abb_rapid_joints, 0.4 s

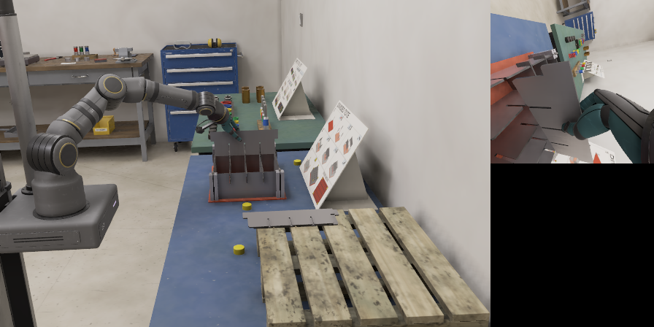R joints -64 57 -45 66 -94 -31 75, 565 438 949, 56 1 -83, 12 99 10, 0, tips 12 32 104, 19 42 105, 5 44 105. Torso joints 532. Base. Camera 524 -1313 1444, 3 95 -32, 100 -5 -3
MoveAbsJ [-64.4,57.1,-45.3,66.0,-93.6,-30.7,75.1], vmax, fine, tool0;
g_MoveTo 0.0;
Set_thumb [12.2,32.3,104.3];
Set_index [19.2,41.6,105.3];
Set_middle [5.4,43.6,104.8];
Set_torso [532.0];
Set_base [0.0,0.0,0.0];

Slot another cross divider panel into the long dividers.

MoveAbsJ [-63.7,57.8,-43.9,66.2,-91.8,-30.1,72.3], vmax, fine, tool0;
g_MoveTo 0.3;
Set_thumb [15.7,52.2,96.1];
Set_index [17.9,35.7,102.7];
Set_middle [4.5,35.4,100.1];
